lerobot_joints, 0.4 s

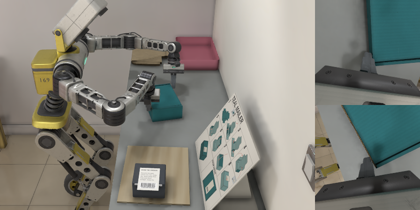R joints 83 45 -84 112 -89 76 -18, 411 -100 70, 3 31 -95, 99 -11 0, 0. L joints 80 28 -74 68 92 -87 123, 552 119 70, -2 -30 -95, -99 10 -1, 0. Torso joints 330. Base. Camera 380 -1558 1001, 4 85 -53, 100 -5 0
{"right_j1.pos": 82.7, "right_j2.pos": 45.3, "right_j3.pos": -84.2, "right_j4.pos": 112.1, "right_j5.pos": -88.9, "right_j6.pos": 75.5, "right_j7.pos": -17.9, "right_grip.pos": 0, "left_j1.pos": 79.7, "left_j2.pos": 27.7, "left_j3.pos": -74.3, "left_j4.pos": 67.6, "left_j5.pos": 92.1, "left_j6.pos": -86.6, "left_j7.pos": 122.5, "left_grip.pos": 0, "t1.pos": 330.5, "forward.pos": 0.0, "left.pos": 0.0, "turn_left.pos": 0.0}

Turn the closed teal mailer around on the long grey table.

{"right_j1.pos": 83.8, "right_j2.pos": 42.0, "right_j3.pos": -84.4, "right_j4.pos": 96.8, "right_j5.pos": -85.5, "right_j6.pos": 76.2, "right_j7.pos": -30.2, "right_grip.pos": 0, "left_j1.pos": 76.5, "left_j2.pos": 39.5, "left_j3.pos": -73.3, "left_j4.pos": 88.7, "left_j5.pos": 92.8, "left_j6.pos": -85.8, "left_j7.pos": 131.4, "left_grip.pos": 0, "t1.pos": 330.8, "forward.pos": 0.1, "left.pos": -0.1, "turn_left.pos": 0.0}
